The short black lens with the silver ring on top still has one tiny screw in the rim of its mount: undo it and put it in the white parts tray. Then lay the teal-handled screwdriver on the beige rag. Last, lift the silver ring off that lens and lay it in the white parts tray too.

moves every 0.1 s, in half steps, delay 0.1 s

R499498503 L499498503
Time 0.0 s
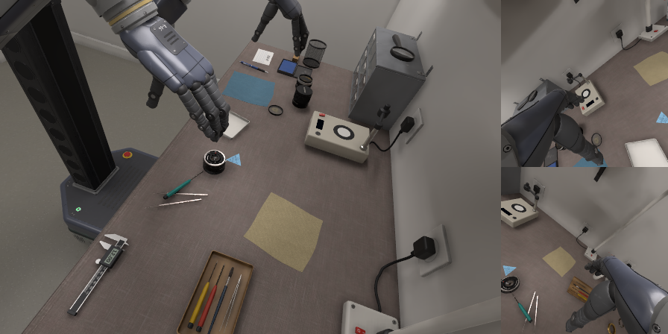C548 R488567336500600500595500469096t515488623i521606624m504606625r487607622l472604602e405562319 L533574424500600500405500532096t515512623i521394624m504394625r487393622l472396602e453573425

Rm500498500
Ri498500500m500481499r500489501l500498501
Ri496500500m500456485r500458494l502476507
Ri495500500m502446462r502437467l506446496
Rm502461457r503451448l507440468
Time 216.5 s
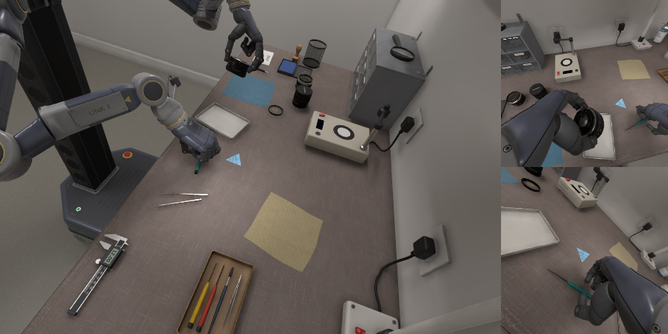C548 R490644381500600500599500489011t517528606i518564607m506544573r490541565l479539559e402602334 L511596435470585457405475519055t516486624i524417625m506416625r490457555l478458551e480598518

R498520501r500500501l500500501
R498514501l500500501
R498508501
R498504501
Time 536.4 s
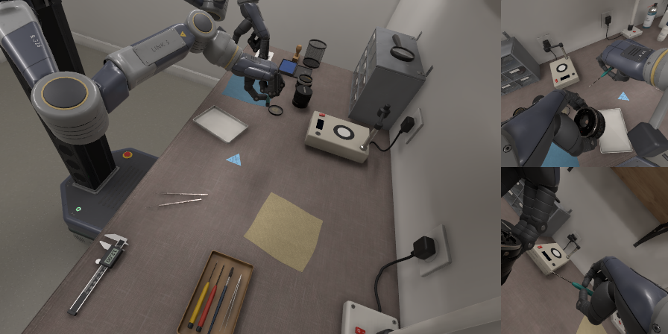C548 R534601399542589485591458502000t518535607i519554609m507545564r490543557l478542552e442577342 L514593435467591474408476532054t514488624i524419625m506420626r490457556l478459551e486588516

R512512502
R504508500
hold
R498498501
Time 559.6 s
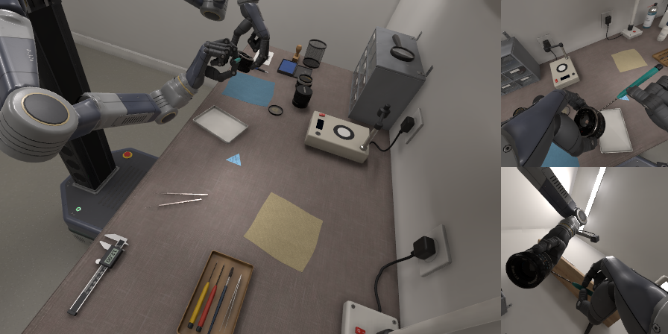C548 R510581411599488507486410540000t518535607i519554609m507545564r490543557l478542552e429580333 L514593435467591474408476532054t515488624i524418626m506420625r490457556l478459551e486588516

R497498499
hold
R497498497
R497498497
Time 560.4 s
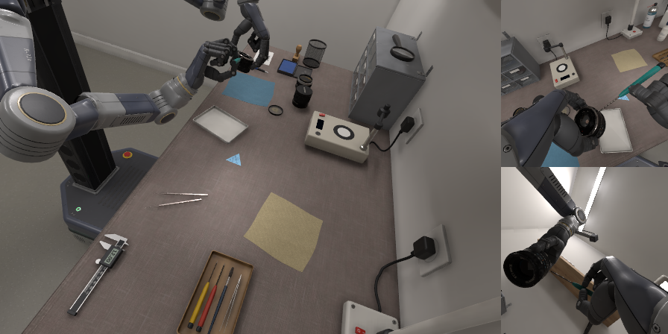C548 R510581410599488507486410540000t518535607i519554609m507545564r490543557l478542552e428579332 L514593435467591474408476532054t516488624i524418626m506420625r490457556l478459551e486588516

R498496494503506514500
R500496496507510527500 Lt502458487
R499494498510514541500e486498491
R500494496512518551500
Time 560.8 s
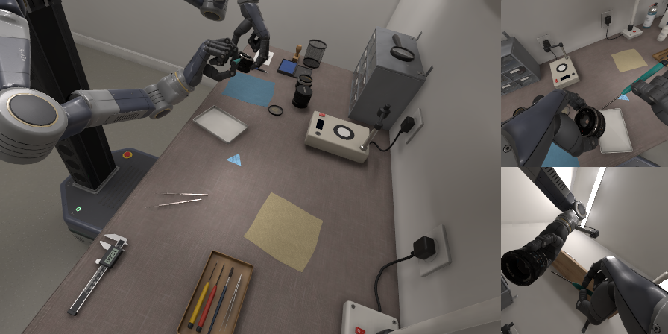C548 R510581408600502501502407537000t518535607i519554609m507545564r490543557l478542552e425579330 L514593435467591474408476532054t516488624i524418626m506420625r490457556l478459551e486588516

R500494496512520556500e486524501
R501494497512520558500e493544514
R502496495515520559500e511544528
R503498497513518559500e533536539
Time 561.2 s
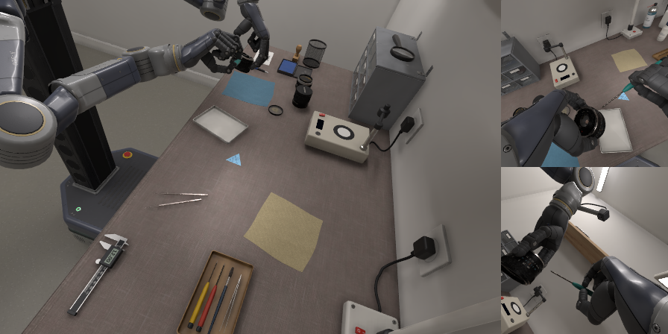C548 R511581407589544489545414525000t518535607i519554609m507545564r490543557l478542552e425586333 L514593435467591474408476532054t515488624i524418626m506420625r490457556l478459551e486588516

R503500497510518558500e553520546
R503502497512518558500
R502500495512518556500
R500498496510516546500
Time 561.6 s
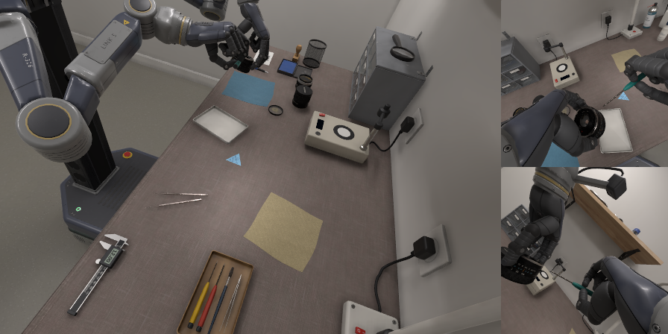C548 R511582406560579485580441509000t518535607i519554609m507545564r490543557l478542552e437585342 L514593435467591474408476532054t515488624i524418626m506420625r490457556l478459551e486588516

R505502496506510532500
R517514489504506516500
R533528480
R546542475e484516491
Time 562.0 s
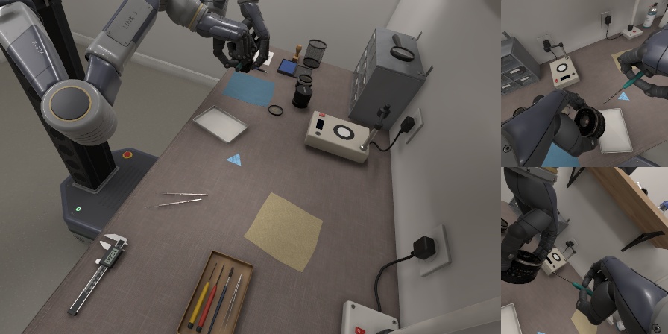C548 R513585404542590484591458501000t518535607i519554609m507545564r490543557l478542552e441583344 L514593435467591474408476532054t515488624i524418626m506420625r490457556l478459551e486588516

R555548476e485516495
R559552485e493518505
R553550494
R547542498
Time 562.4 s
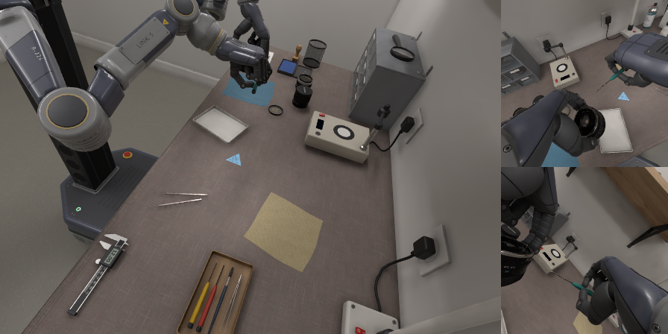C548 R526596400541590484591458501000t518535607i519554609m507545564r490543557l478542552e439586345 L514593435467591474408476532054t515488624i524418626m506420625r490457556l478459551e486588516

R539532500
R528524500
R521516498
R516512498
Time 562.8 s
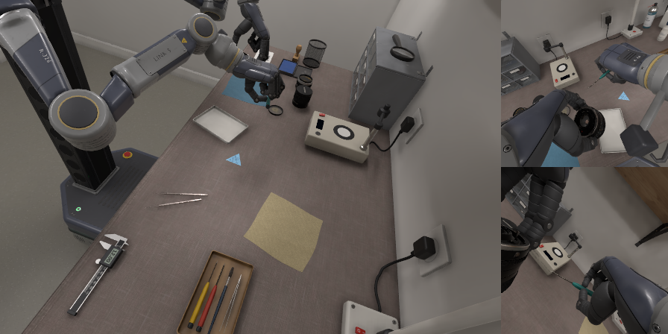C548 R534603400542590484591458501000t518535607i519554609m507545564r490543557l478542552e440588348 L514593435467591474408476532054t515488624i524418626m506420625r490457556l478459551e486588516

R513508499
R504504500
hold
hold
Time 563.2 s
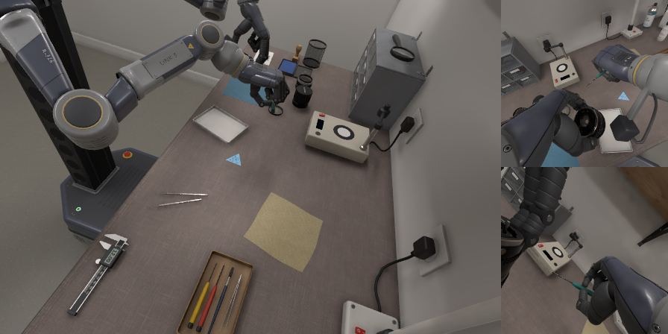C548 R537605399542589484591458501000t518535607i519554609m507545564r490543557l478542552e441589348 L514593435467591474408476532054t515488624i524418626m506420625r490457556l478459551e486588516

hold
hold
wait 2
R498498501e506488498
Re506474489
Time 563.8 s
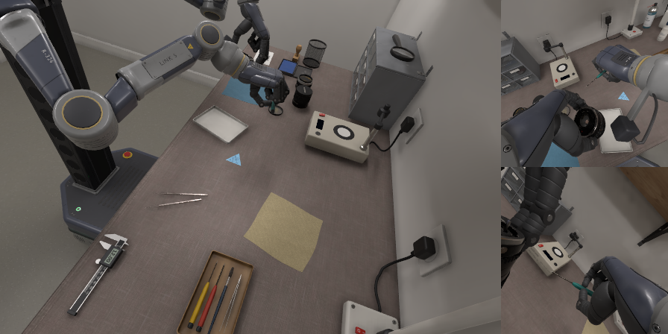C548 R537605399542589484591458501000t518535607i519554609m507545564r490543557l478542552e441588348 L514593435467591474408476532054t515488624i524418626m506420625r490457556l478459551e486588516

Re509460484
Re507464486
hold
hold
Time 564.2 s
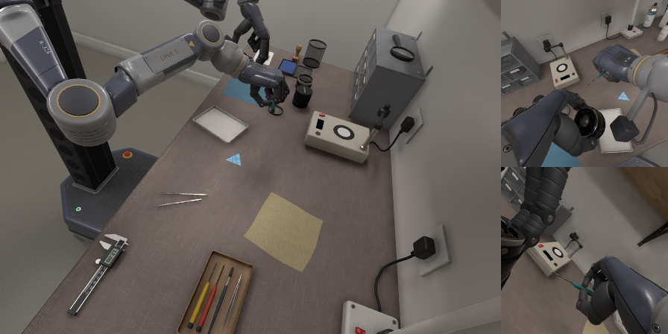C548 R537605399542589484591458501000t518535607i519554609m507545564r490543557l478542552e442582345 L514593435467591474408476532054t515488624i524418626m506420625r490457556l478459551e486588516

R478482498498502501500
R458466497497504499500
R442452500497504499500
R432444503497504499500e493480483
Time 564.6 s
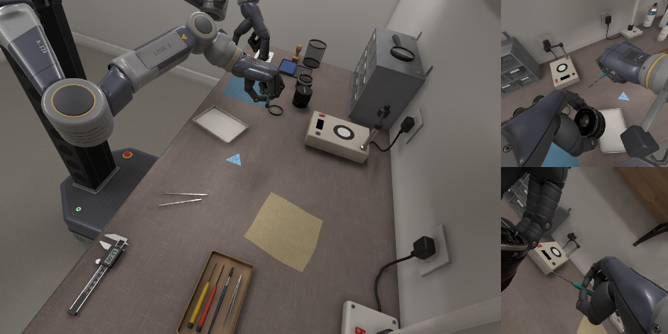C548 R529598399542589482590457500000t518535607i519554609m507545564r490543557l478542552e441580343 L514593435467591474408476532054t515488624i524418626m506420625r490457556l478459551e486588516

R430444509e500472489
R435446515500502500500e504476494
R444454520e510480503
R456464524
